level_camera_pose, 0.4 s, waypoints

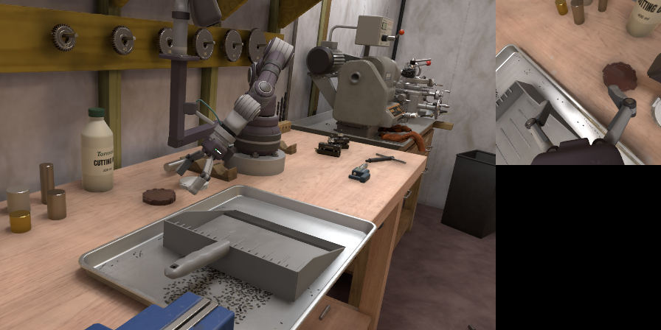R -100 282 772, -58 78 -22, -37 -2 93, 90. Camera 353, 2 29 96, 100 -8 0
R475570443442578478463498593090

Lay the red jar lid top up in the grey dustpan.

R468573456432572512515498599092
